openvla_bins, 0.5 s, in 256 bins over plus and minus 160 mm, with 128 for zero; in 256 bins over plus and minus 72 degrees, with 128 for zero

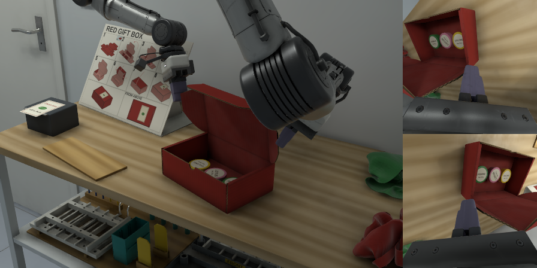R 180 11 1046, -41 71 57, -78 -60 19, 0. L -57 -100 1292, 17 99 -2, -32 8 94, 0. Base. Camera 1472, 0 -91 -42

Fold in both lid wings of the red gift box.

89 126 139 128 151 138 0 133 147 94 128 105 118 0 128 128 128
